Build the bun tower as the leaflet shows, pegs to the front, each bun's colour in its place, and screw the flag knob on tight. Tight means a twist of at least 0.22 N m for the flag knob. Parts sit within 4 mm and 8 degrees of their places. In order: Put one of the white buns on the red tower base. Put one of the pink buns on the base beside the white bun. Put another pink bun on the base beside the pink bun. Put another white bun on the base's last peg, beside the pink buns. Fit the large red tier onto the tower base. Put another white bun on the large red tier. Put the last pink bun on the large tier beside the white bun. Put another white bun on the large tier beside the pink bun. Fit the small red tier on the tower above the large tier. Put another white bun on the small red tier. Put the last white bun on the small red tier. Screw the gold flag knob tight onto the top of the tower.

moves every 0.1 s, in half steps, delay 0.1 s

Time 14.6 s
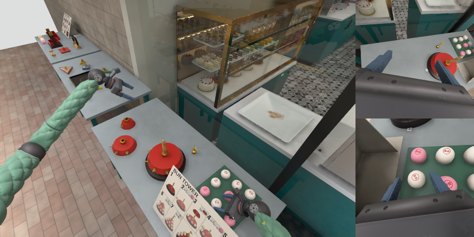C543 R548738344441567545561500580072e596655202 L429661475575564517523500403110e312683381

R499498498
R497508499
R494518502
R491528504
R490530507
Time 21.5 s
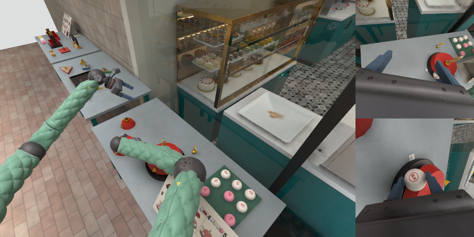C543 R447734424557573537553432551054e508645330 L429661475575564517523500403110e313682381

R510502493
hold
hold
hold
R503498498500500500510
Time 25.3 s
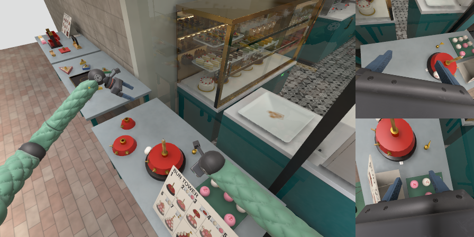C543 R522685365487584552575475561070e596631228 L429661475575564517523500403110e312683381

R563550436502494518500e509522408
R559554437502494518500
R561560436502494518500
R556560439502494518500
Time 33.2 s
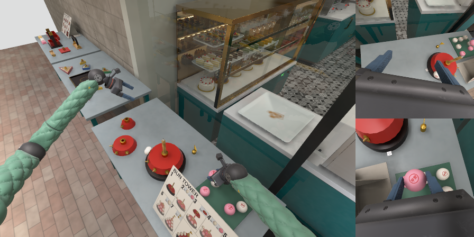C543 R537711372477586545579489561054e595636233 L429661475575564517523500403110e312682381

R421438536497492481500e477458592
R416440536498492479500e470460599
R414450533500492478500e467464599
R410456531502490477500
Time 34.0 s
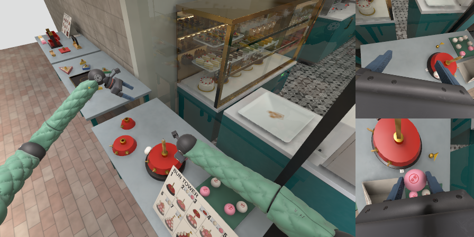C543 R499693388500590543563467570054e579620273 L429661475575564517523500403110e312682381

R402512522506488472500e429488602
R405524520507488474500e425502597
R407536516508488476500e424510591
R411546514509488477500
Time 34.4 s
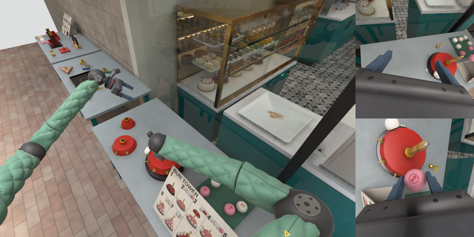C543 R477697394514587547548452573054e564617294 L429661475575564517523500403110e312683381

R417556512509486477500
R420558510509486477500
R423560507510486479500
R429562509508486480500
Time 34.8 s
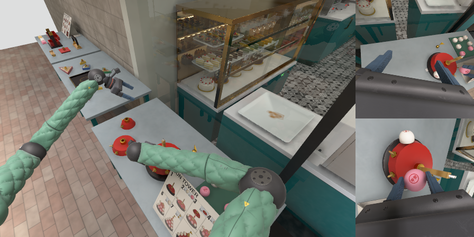C543 R459710397524580554531441574054e547623309 L429661475575564517523500403110e313683382

R435560510507488481500e420536557 Le517504503
R443554509506490484500e427534549 Le518504502
R454552506506490487500e441534537
R467544505505492489500 Le512498504
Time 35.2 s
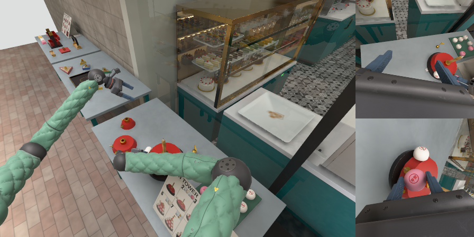C543 R445724400529574560516434573054e532630320 L429661475575564517523500403110e313684381

R474536505504494492500
R483524504504496495500
R493518500
hold
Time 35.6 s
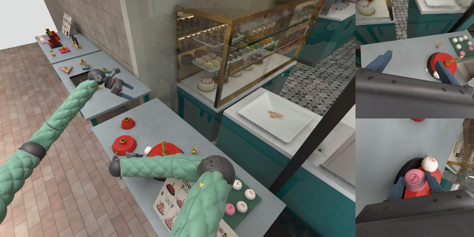C543 R441732402531571564509431572054e527633323 L429661475575564517523500403110e313683381

R501496497
hold
hold
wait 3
R502496496
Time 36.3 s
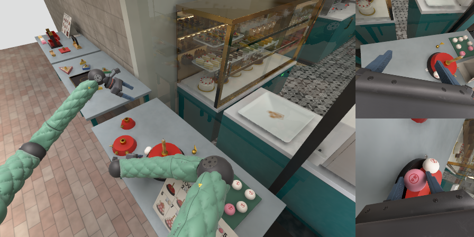C543 R440732402531571564510431572054e527633323 L429661475575564517523500403110e313683381

hold
hold
hold
R509502499
R517506501
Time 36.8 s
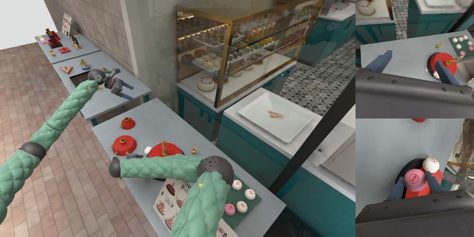C543 R441732402531571564510431572054e527633323 L429661475575564517523500403110e313683381

R523508502
R525508505
R522508505
R517506503
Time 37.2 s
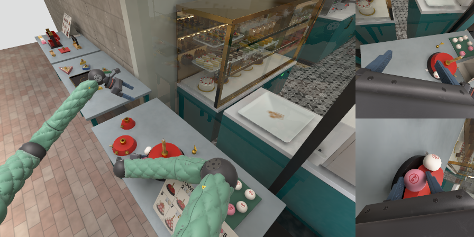C543 R446735403531571564510431572054e530634321 L429661475575564517523500403110e313683381

R510502501
hold
hold
R501498497500500500500
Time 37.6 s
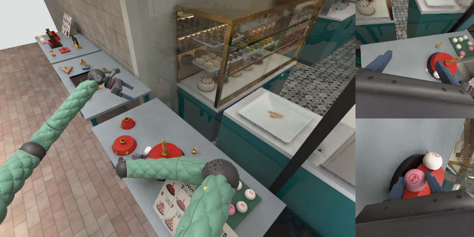C543 R447735403530571564509431572054e531635321 L429661475575564517523500403110e313683381

R501498497500500500510
R501498497500500500508
hold
hold
R501496497
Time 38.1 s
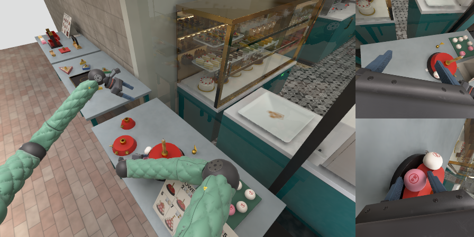C543 R447735403530571564509431572062e531635321 L429661475575564517523500403110e313683381

hold
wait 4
R492488491
R483476482
R482466476498500501500
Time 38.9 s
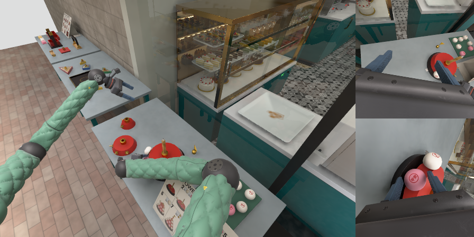C543 R446733402530571564509431572062e530634321 L429661475575564517523500403110e313683381

R488456474498500504500
R500444471497502507500
R514434467496502508500
R530426466493502512500
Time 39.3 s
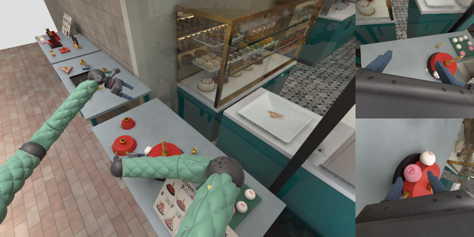C543 R445722396528574562513433574062e536627318 L429661475575564517523500403110e313683381

R543422467490504514500
R554418466489504517500e567454449
R560418467488502518500
R561420469488502518500
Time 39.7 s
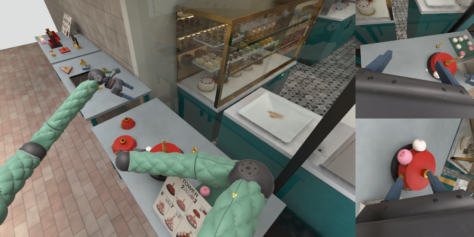C543 R456705389520581555522441578062e551617306 L429661475575564517523500403110e313684381

R566418469489502519500
R567426468490500521500
R572428467490500521503e574474415
R575432465490500521500
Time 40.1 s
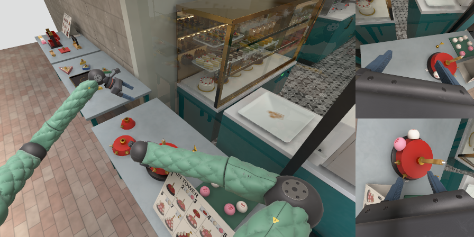C543 R471689382507587549530452582062e568609287 L429661475575564517523500403110e313683381

R578438465490500521505
R581450463489500524500
R584456464491498523500
R587468462491498523500e555516401
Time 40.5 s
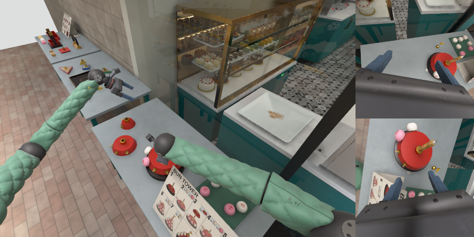C543 R488678375492590542537464585067e583608264 L429661475575564517523500403110e313683381

R589482460492498524504e547522404
R592496461494498523500
R591510459495498522500
R591524459495498522500
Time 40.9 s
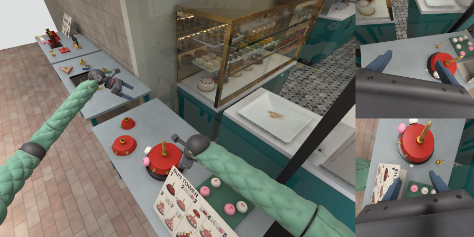C543 R508677366476589538541475587071e593614241 L429661475575564517523500403110e313683381

R589536460494496521500
R580546461496496519500e516546437
R575554465498498518500
R574560463497498517500
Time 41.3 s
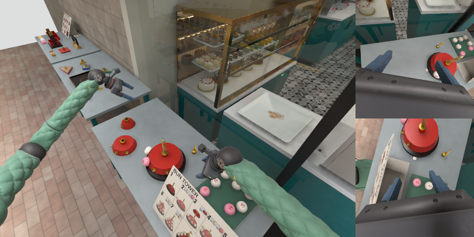C543 R524685359463586534542483589071e596622227 L429661475575564517523500403110e313683381

R569562464498498516500
R568570465498498516500
R566572466498496516500
R566572466497498514500e499540477
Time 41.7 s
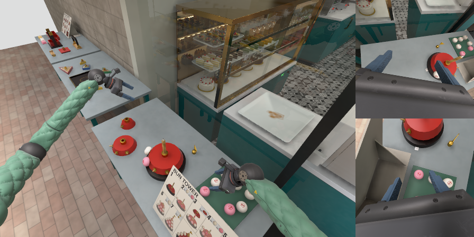C543 R541702351450581532542490590071e598635212 L429661475575564517523500403110e313683381

R563574465497498514500
R559572466499498513500
R556576468498498511500
R552572470499498510500
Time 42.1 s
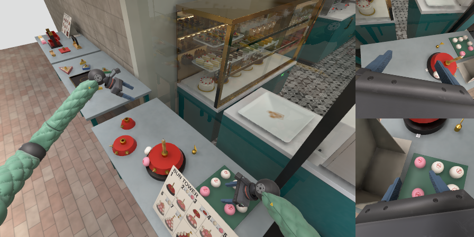C543 R555719344442576529541496591071e598643205 L429661475575564517523500403110e313683381

R546568475499498510500
R538564477498500508500e494532513
R527556482499500506500
R518544488
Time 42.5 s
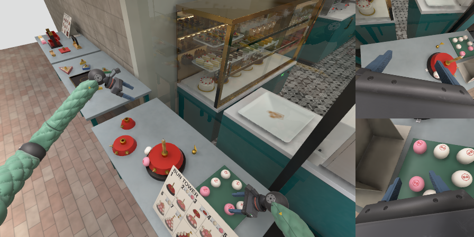C543 R563734339437572528540500591071e597650204 L429661475575564517523500403110e313683381

R511534491498500501500
R504518495
hold
hold
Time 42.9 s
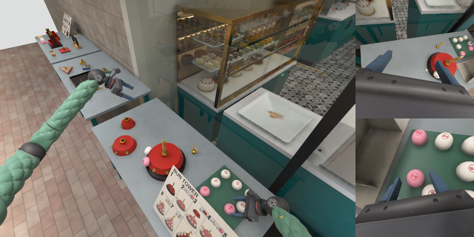C543 R565739338436572528540500591071e596652204 L429661475575564517523500403110e313683381

hold
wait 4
R494508499
R489520502
R488526503
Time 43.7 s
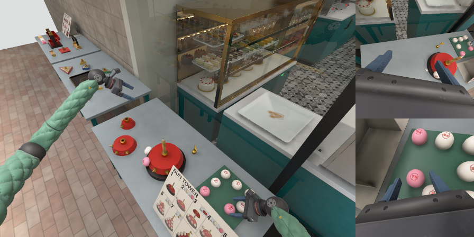C543 R564741339436572528540501591071e596653205 L429661475575564517523500403110e313683381

R487528502502500499500
R487526502
R488522501
R494512499
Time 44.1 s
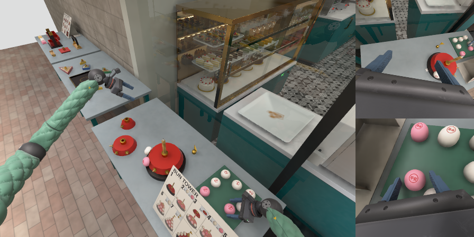C543 R561747339437572528540500591071e595656207 L429661475575564517523500403110e313683381

hold
hold
R499496498500500500460
R499498498500500500460
R499498498500500500460
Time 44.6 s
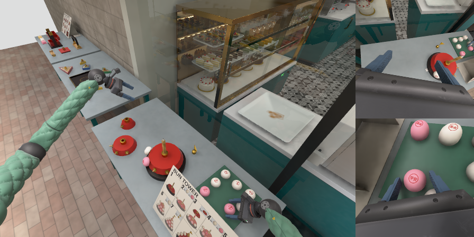C543 R561748339437572528540500591067e595657207 L429661475575564517523500403110e313683381

R499496498500500500460
R499496498500500500490
R501496497500500500490
R501498497500500500490
hold
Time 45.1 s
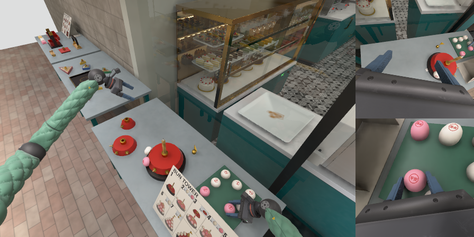C543 R561748339437572528540500591054e595657207 L429661475575564517523500403110e313683381

hold
hold
hold
R497476499502498499500
R493454500501496497500e504480514
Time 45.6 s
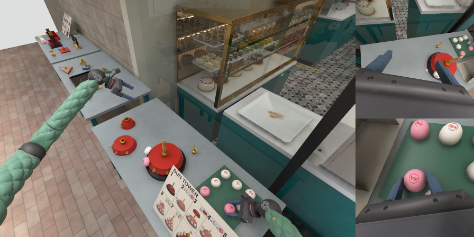C543 R561746339437572528540500592054e595656207 L429661475575564517523500403110e313683381

R487438502499492496500
R481428503500488493500
R469418504498482489500
R463412505497478485500
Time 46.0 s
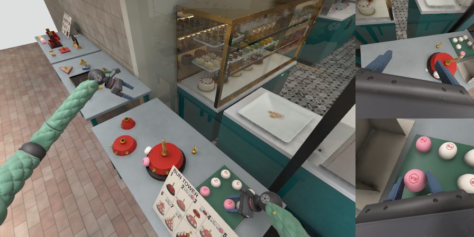C543 R557731340439576522531498595054e597648208 L429661475575564517523500403110e313683381

R458412509496474483500e503458551
R454412511497470481500
R449410514497468481500
R447414514497470481500
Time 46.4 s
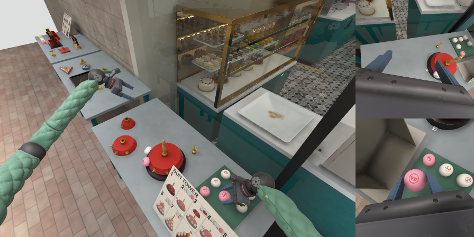C543 R547713343447584508510497599054e598638216 L429661475575564517523500403110e313683381

R447416514496470479500e494454574
R445418515496468479500e489452582
R443422516498468479500e486456581
R441426515498468479500
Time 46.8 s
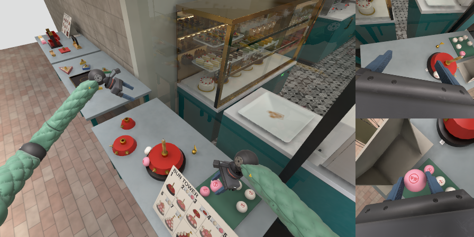C543 R535695347461592495486500599054e596627230 L429660475575564517523500403110e313683381

R437432518498468479500
R436436519498470479500
R433444518498470479500
R432452516498470479500e466460590
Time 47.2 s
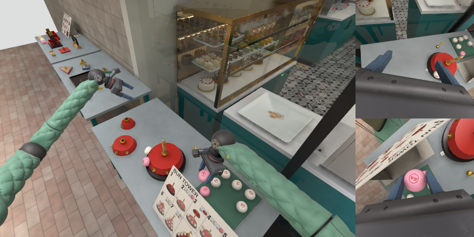C543 R521682352478597486464505593054e591617247 L429661475575564517523500403110e313683381

R429460516498468479500e459460594
R426468518501468480500e453462596
R426482518501470480500e449470594
R424486519501470480500
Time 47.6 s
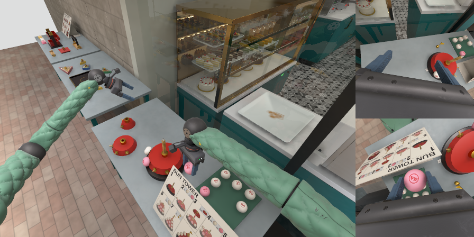C543 R504675356498599483444513582054e582608265 L429661475575564517523500403110e312683381

R423500517501468480500
R423510517501468480500
R424522516501470480500
R428532519501470480500e428500591
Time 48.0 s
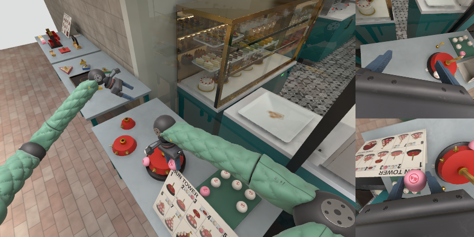C543 R488678361517597485429523567054e570604284 L429661475575564517523500403110e313683381

R431544519503468479500e424502588
R436554519503470479500
R438564519503470479500
R441570520503468479500
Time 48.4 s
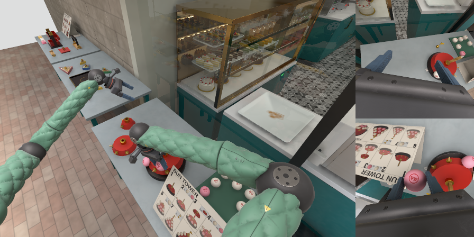C543 R473690366535593492420535549054e554605301 L429661475575564517523500403110e313683381

R450576519501470480500
R456580520503470479500
R464580521502472482500
R470578520502474482500
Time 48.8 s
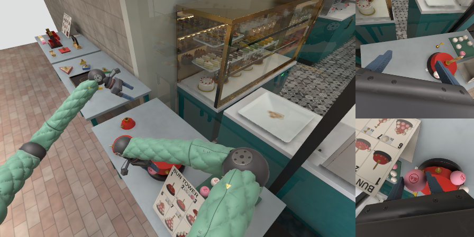C543 R463708371550587502417547531054e538611315 L429661475575564517523500403110e313683381

R476576521502478482500
R480570520502480484500
R486562519502484489500
R491550518502488492500
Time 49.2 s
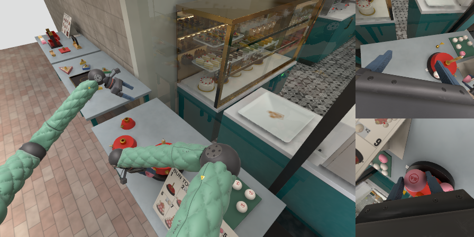C543 R458724377559580511420557519054e525618323 L429661475575564517523500403110e313683381

R494540513501492494500
R497528509501494497500
R499514506
hold
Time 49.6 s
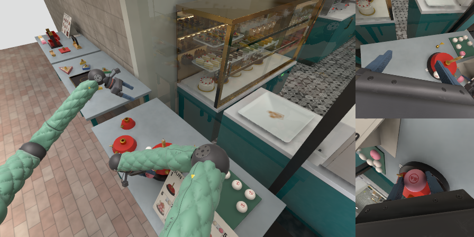C543 R457732380561578514421559515054e521622326 L429661475575564517523500403110e313683381

hold
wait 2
R506502506
R513508513
R517510518
